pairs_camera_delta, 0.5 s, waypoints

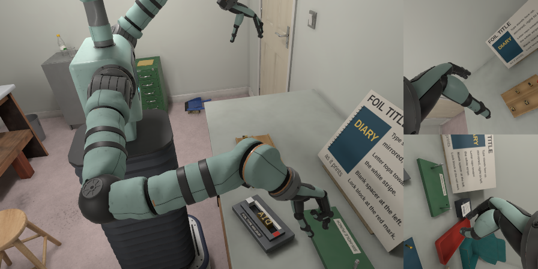R 231 186 533, 30 95 10, 91 -31 28, 13, tips 13 21 104, 13 58 105, 5 36 62. L 150 -325 893, 10 82 56, -97 20 -13, 81, tips 13 10 103, 18 -89 104, 3 -90 105. Base. Camera 1554, -10 -82 -56

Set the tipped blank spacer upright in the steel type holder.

R: position x=-57 y=-10 z=+192 rotation rx=-9.1 ry=+1.0 rz=-3.7 grip=+2 thumb thumb_x=+0 thumb_y=-1 thumb_z=+0 index index_x=+0 index_y=+1 index_z=+0 middle middle_x=+0 middle_y=+0 middle_z=+0 | L: position x=+1 y=+0 z=-1 | base forward=+0 left=+0 turn_left=+0.0
